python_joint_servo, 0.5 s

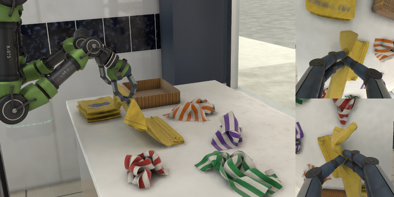R joints -17 -14 135 -20 -72 -157, 447 -153 215, 23 0 -97, -96 14 -23, 0, tips 0 -8 145, 12 4 147, -12 4 146. L joints -25 -11 133 -25 -74 -151, 450 116 214, 23 0 -97, 96 14 22, 0, tips 0 6 145, 12 -6 148, -12 -6 147. Torso joints 721. Base. Camera 137 -1485 644, 27 91 -30, 95 -30 -5
right.servo_j([-0.305, -0.241, 2.362, -0.348, -1.256, -2.733])
right.gripper.move(0.000)
right.move_thumb(0.000, -0.008, 0.145)
right.move_index(0.012, 0.004, 0.147)
right.move_middle(-0.012, 0.004, 0.146)
left.servo_j([-0.428, -0.200, 2.322, -0.439, -1.297, -2.627])
left.gripper.move(0.000)
left.move_thumb(0.000, 0.006, 0.145)
left.move_index(0.012, -0.006, 0.148)
left.move_middle(-0.012, -0.006, 0.147)
torso.move(0.721)
base.move(0.000, 0.000, 0.000)

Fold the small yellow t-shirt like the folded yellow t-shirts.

right.servo_j([-0.258, -0.082, 2.413, -0.332, -1.312, -2.814])
right.move_thumb(0.000, 0.016, 0.131)
right.move_index(0.012, -0.016, 0.136)
right.move_middle(-0.012, -0.013, 0.137)
left.servo_j([-0.414, -0.036, 2.364, -0.453, -1.359, -2.708])
left.move_thumb(0.000, -0.019, 0.131)
left.move_index(0.012, 0.015, 0.136)
left.move_middle(-0.012, 0.012, 0.137)
